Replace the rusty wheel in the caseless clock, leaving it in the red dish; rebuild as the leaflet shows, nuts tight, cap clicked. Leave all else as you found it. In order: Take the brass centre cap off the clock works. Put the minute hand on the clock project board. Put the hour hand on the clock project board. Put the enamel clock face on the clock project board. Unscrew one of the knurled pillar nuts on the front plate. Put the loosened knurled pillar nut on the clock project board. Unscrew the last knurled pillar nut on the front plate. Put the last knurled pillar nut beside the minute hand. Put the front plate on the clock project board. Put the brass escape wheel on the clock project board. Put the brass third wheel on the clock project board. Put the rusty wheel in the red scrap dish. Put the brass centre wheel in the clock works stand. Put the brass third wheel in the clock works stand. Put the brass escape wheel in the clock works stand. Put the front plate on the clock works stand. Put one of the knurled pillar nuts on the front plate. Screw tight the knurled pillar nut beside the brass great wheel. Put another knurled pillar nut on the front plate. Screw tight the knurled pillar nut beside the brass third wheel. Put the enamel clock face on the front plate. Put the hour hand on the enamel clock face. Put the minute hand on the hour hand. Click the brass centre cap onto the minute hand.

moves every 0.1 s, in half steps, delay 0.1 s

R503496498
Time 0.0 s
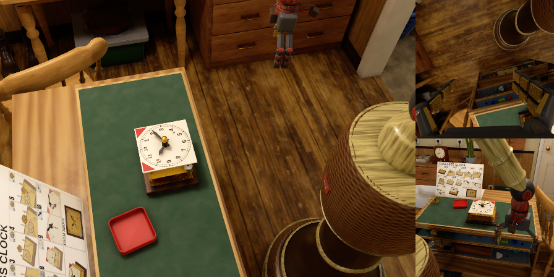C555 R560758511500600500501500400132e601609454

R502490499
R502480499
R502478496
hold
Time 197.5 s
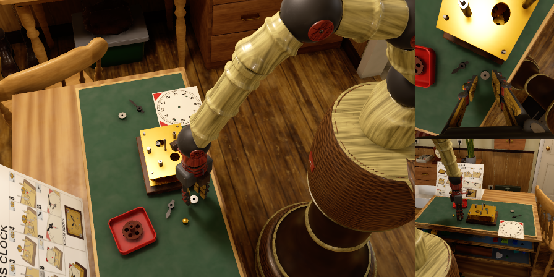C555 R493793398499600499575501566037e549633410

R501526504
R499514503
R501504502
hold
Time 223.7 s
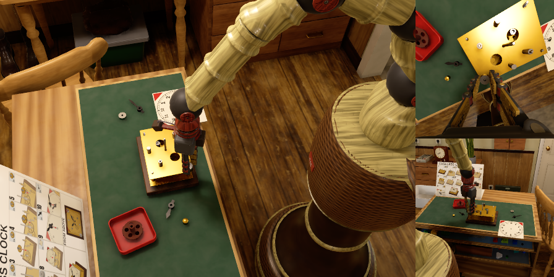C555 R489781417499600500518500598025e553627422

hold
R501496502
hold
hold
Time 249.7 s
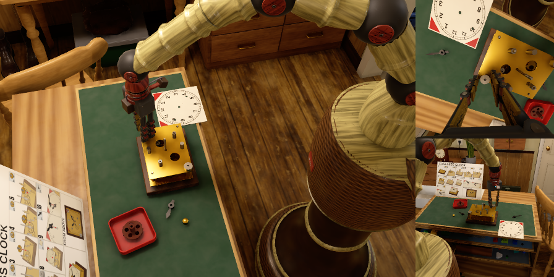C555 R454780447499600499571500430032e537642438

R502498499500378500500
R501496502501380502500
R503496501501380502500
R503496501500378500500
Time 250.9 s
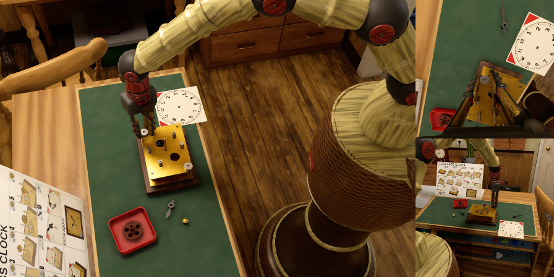C555 R454780446499600500586501551023e537642438

R500498500500622500490
R500498500500622500500
R500498500500622500500
R500498500498622501500
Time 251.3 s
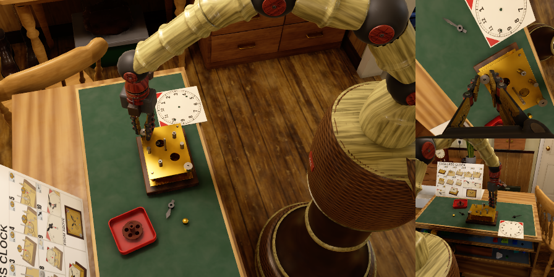C555 R454780446499600500594501465023e536643438

R500498500498622501500
R501498502498622501500
R501498502500622500500
R501498502500622500500
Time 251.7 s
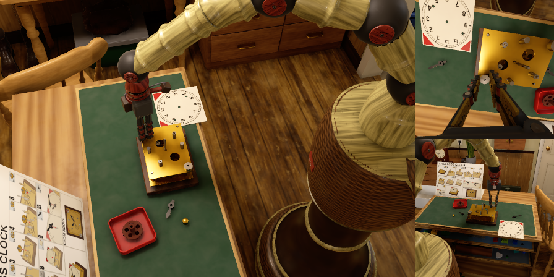C555 R454780446499600500532500405023e536643438

R501498502498622501500
R501498502498622501500
R501498502498622501500
R501498502498622501500
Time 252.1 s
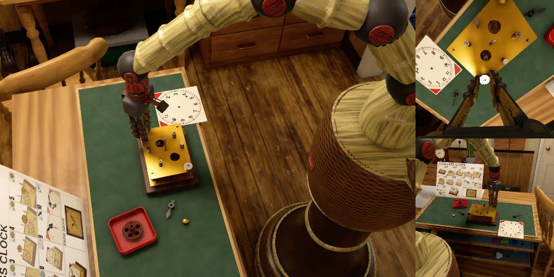C555 R454780446499600500446500416023e536643438

R501498502498622501500
R501498502498622501500
R501498502498620501500
R501498502498620501500
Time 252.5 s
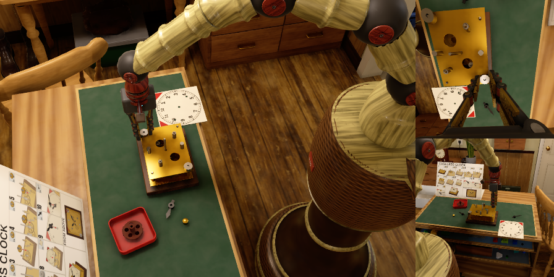C555 R454780446499600500401499489023e536643438

R501498502500622500500
R503498501500622500500
R503498501500622500510
R503498501500622500509
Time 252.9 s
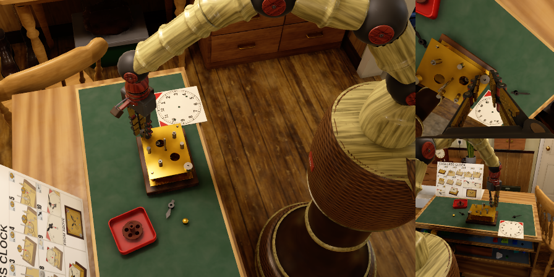C555 R454780446499600500429500571023e536643438

R503498501500604500500
R503498501500522500500
R503498501500434500500
R503496501500388500500
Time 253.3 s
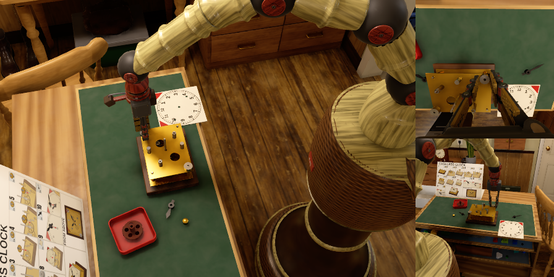C555 R454781446499600500463500593030e536643438

R503496501500378500500
R503496501498378501500
R503496501498378501500
R501496502501378502500
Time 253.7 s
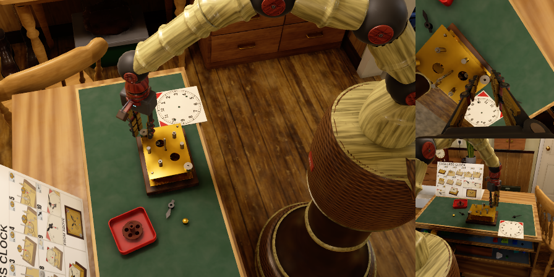C555 R454781446499600499405499531032e536643438

R501496502501378502500
R503496501500380500500
R503496501500380500500
R503496501501378502500
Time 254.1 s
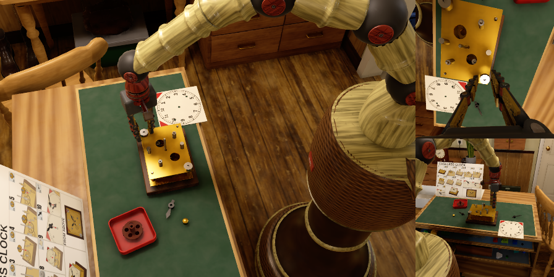C555 R454781446499600499416499445032e536643438

R503496501501378502500
R503496501500378500500
R501498502500380500500
R501498502501380502500
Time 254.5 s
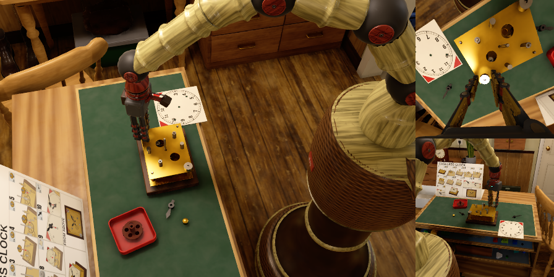C555 R454780446499600499490499400032e537642438

R503496501501378502500
R503496501500378500500
R502496499500380500500
R502498499501380502500
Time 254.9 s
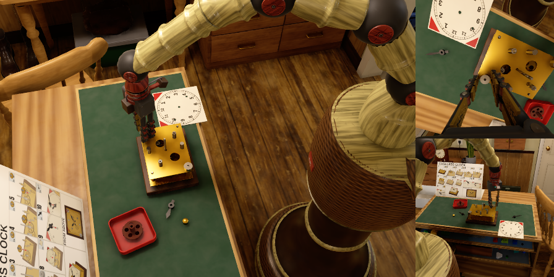C555 R454781447499600499571500430032e536643438

R503496501501378502500
R503496501501378502500
R503496501500378500500
R503496501500380500500
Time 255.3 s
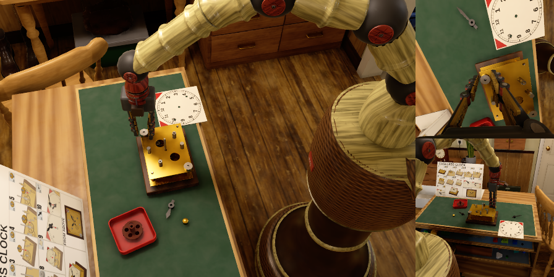C555 R454781447499600500599501511032e536643438

R502496499501380502484
R502496499501378502500
R504498499500386500500
R503496501500428500500
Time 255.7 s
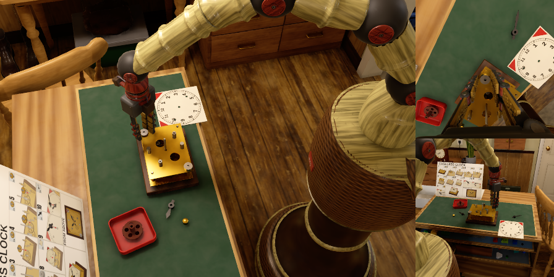C555 R454781446499600500554501584032e536643437

hold
hold
hold
hold
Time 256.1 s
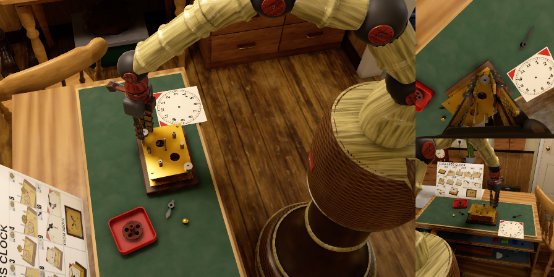C555 R454781446499600500535500594024e536643438

hold
R503498501500548500490
R503498501500598500500
R503498501498620501500
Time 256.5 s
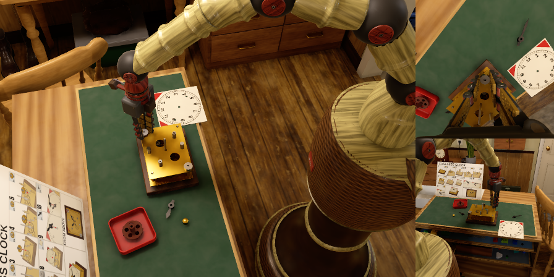C555 R454781446499600500556501583023e536643438

R503498501498622501500
R503498501497622499500
R502498499497622499500
R502498499500620500500
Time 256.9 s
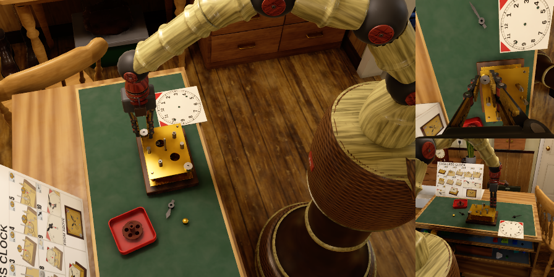C555 R454781447499600499600501508023e536643438

R502498499500620500500
R500498500499622498500
R500498500497622499500
R500498500498622501500
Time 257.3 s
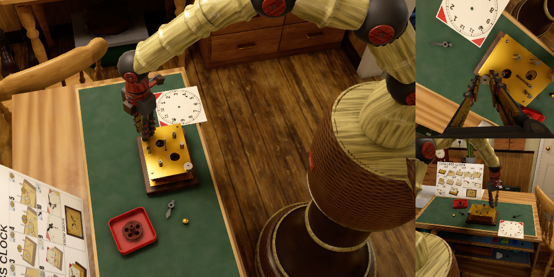C555 R454781447499600500569500428023e536643438

R500498500500622500500
R500498500500622500500
R500498500498620501500
R500498500498620501500
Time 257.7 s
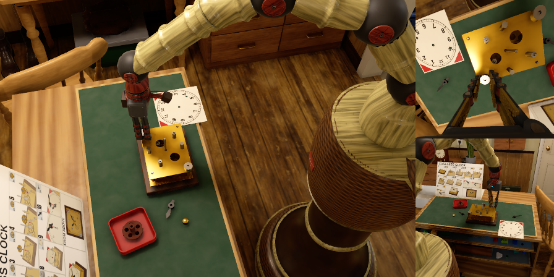C555 R455781447500600500487500401023e536643438

R498498501498622501500
R498498501498622501500
R499498503500622500500
R499498503500622500500
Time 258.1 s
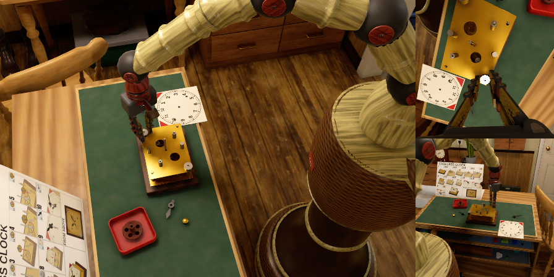C555 R455781446500600499415499447023e536643438

R501498502500622500500
R501498502500620500500
R501498502500620500500
R501498502500622500500
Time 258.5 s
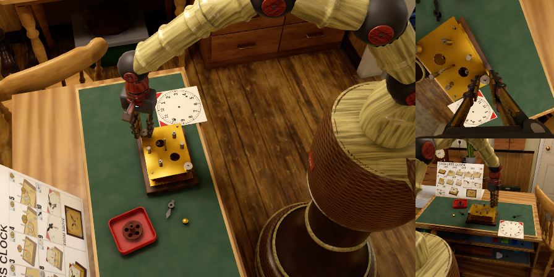C555 R454781446499600499406499533023e536643438

R501498502500622500510
R501498502500622500509
R501498502500604500500
R501498502500522500500
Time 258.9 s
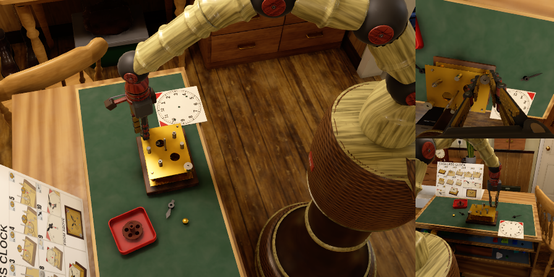C555 R454781446499600500466500594023e536643438

R504498502500434500500
R504498502500388500500
R503496501500378500500
R503494501500378500500
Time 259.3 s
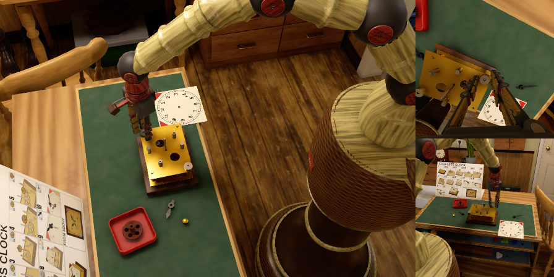C555 R454781446499600500428500569032e536643438

R503494501500378500500
R503496501501378502500
R503498501499378503500
R503496501500380500500
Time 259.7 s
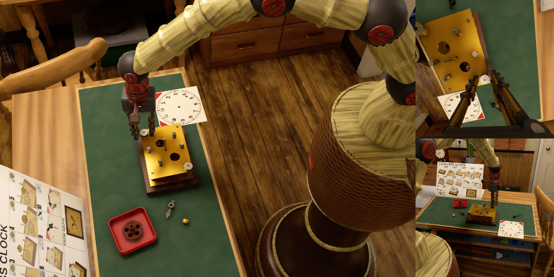C555 R454781446499600500401499486032e536643438

R501496502500380500500
R501496502500378500500
R501498502500378500500
R501496502501378502500
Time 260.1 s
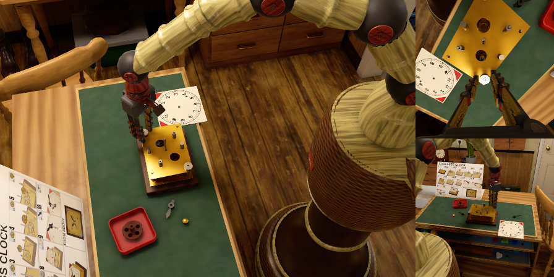C555 R454781447499600499448499414032e536643438

R503496501501380502500
R503496501501380502500
R503496501500378500500
R503498501500378500500
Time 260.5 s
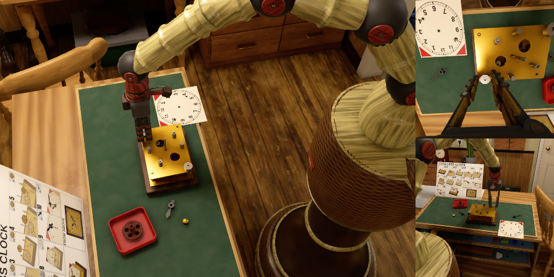C555 R454781447499600499534500406032e536643438

R503498501501380502500
R503496501501380502500
R502496499500378500500
R502496499500378500500
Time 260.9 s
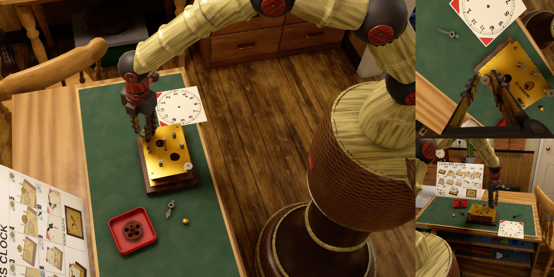C555 R454781447499600499594501467032e536643438

R502498499501378502500
R503496501501380502500
R503496501500380500468
R503496501500378500500
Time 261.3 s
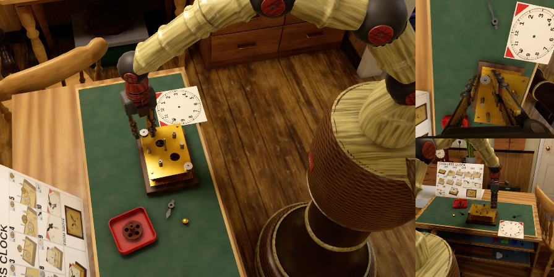C555 R454781446499600500585501553032e536643438

R503496501500386500500
R503496501500428500500
hold
hold
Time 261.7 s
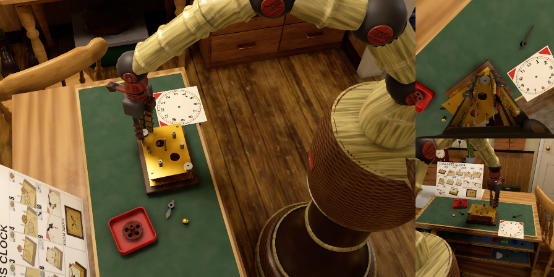C555 R454781446500600500535500594024e536643438

R503496501498500501500
hold
hold
R503496501500550500500
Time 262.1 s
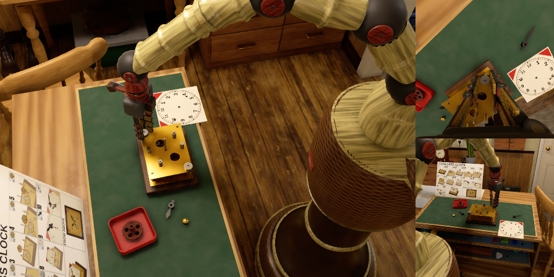C555 R454781446499600499535501594023e536643438

R503496501500600500500
R503496501500620500500
R503496501500620500500
R503496501499622498500
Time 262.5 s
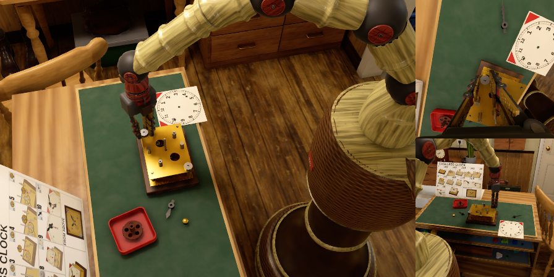C555 R454781447499600499586501551023e536643438

R502496499499622498500
R502498499499620498500
R502498499500620500500
R502498499500622500500
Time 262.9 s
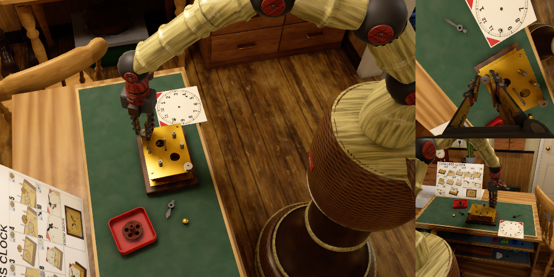C555 R454781447499600500594501465023e536643438

R500498500499622498500
R500498500497622499500
R500498500498622501500
R500498500498622501500
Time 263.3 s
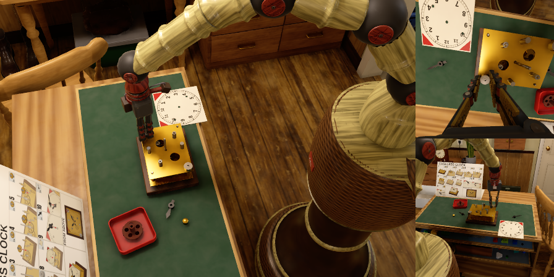C555 R454781447499600500531500405023e536643438

R500498500500622500500
R500498500500620500500
R500498500498620501500
R500498500498622501500
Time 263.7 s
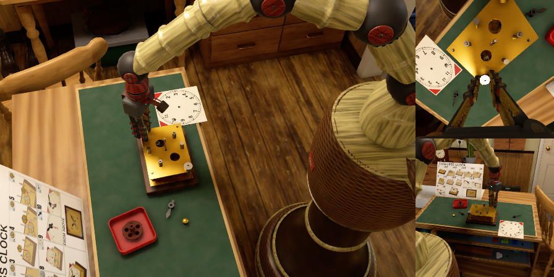C555 R455781446500600500447500415023e536643438

R500498500498618501500
R501498502500590500500
R501498504500560500500
R503496501500482500500
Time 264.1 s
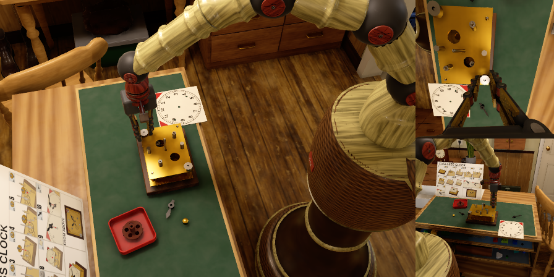C555 R454781446500600499404499472023e536643438

hold
hold
hold
hold
R503496501500526500500
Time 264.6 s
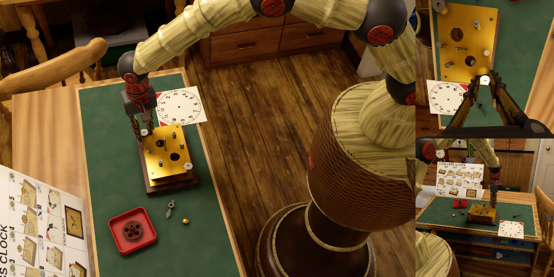C555 R455781446500600499408499462023e536643438

R503496501500554500500
R503496501500570500500
R503496501500574500500
R503496501500576500500
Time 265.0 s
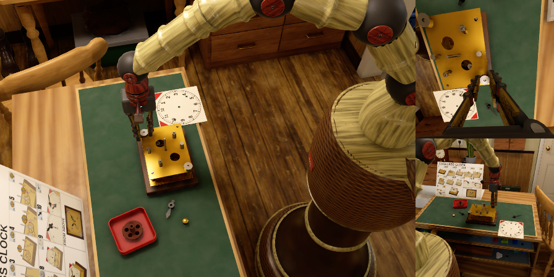C555 R454781446500600499400499491023e536643438

R503496501500570500500
R503496501500546500500
hold
hold
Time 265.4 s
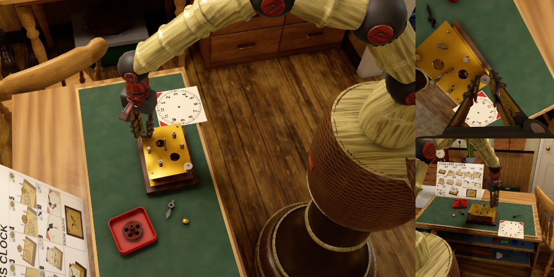C555 R455781446499600499407500536023e536643438

hold
R502496499500520500500
R501496497500540500500
R500496500500548500500
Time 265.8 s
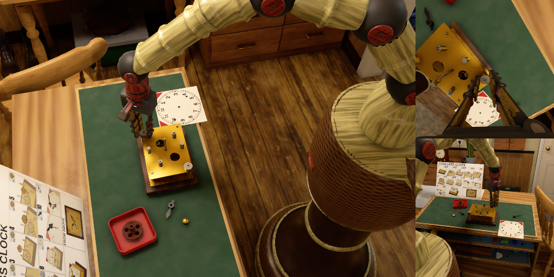C555 R455781446499600499409500541023e536643438

R500496500498544501500
R502496499498530501500
hold
hold
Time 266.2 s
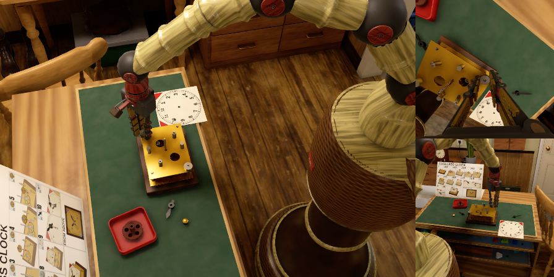C555 R454781446499600499424500566023e536643438

hold
R503496501500520500500
R503496501500540500500
R503496501500550500500
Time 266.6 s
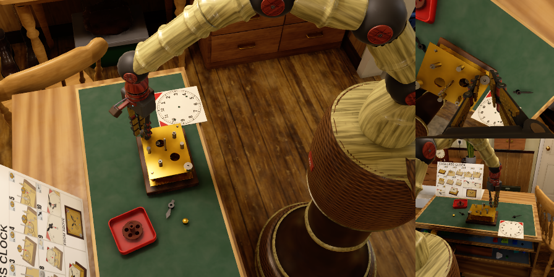C555 R454781446499600499428500569023e536643438

R503496501500548500500
R503496501500532500500
R500496500500512500500
hold
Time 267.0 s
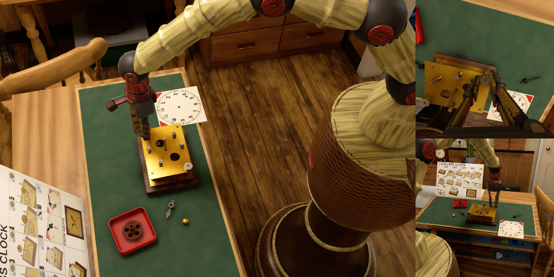C555 R454781446499600499452500588023e536643438

hold
R500496500500500500514
hold
hold
hold
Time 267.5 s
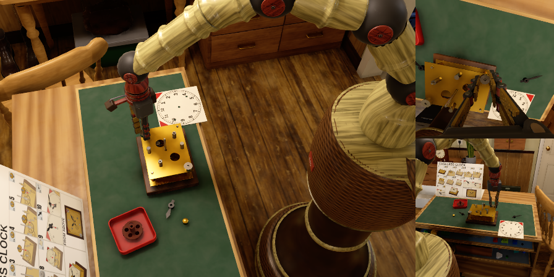C555 R454781446499600499452500588023e536643438

hold
hold
hold
hold
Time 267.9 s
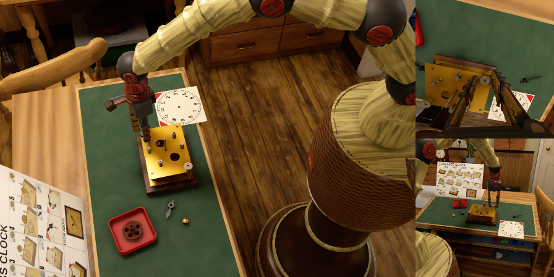C555 R454781446499600499452500588037e536643438

hold
hold
R502470499
R503442501
R503418501
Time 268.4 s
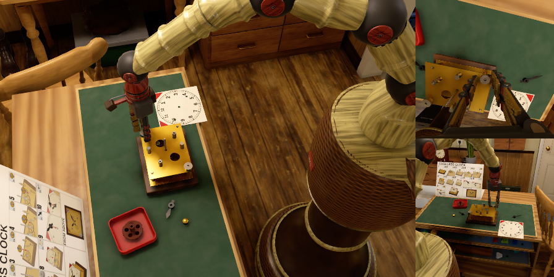C555 R454780446500600499452500588037e537642438

R511418505501498504478
R524436518503492515500
R540460536506486527500
R560482554510482537500
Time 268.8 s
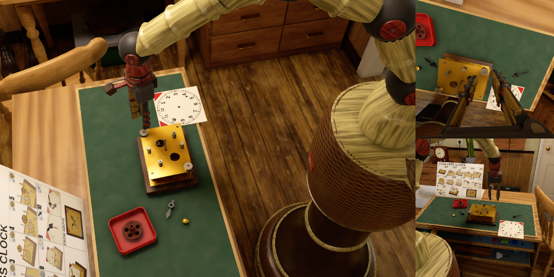C555 R456764448494600500450497587037e545630437

R570490562514482543500
R563498552514488536500
R547500538512494526500
R533502531510496519500
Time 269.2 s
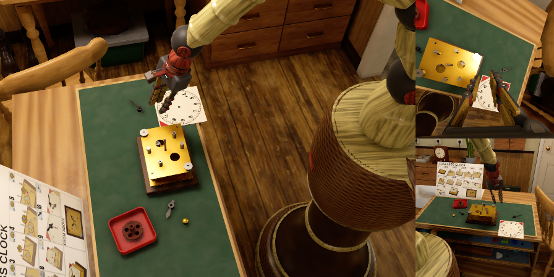C555 R469762459466594506445474579022e562618440

R531504532511496517500
R534502533511496517500
R537500531509496518500
R537502531509496518500
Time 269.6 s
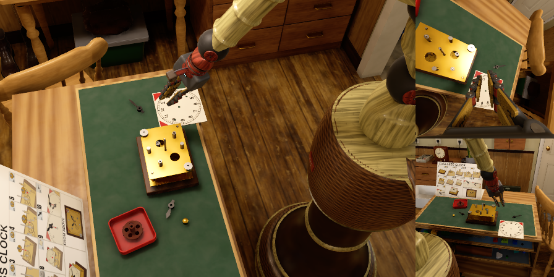C555 R475763466453588512447461575015e569617442

R535504532511498517500
R534504533513500516500
R533504531513498516500
R540510536515498519500
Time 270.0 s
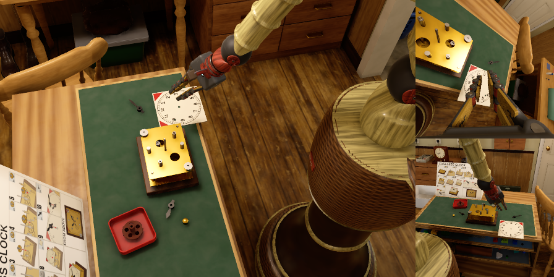C555 R482764472442580518451449570015e574618444

R559524552526498528500
R572532565533492536500
R571538563535480535500
R559540552533472531500
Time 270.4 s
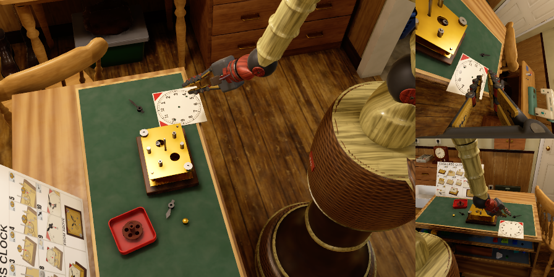C555 R493768482428563527460429558015e575625450

R546546541530466531500
R539550534527460530500
R534554530525458531500
R531558525524460532500
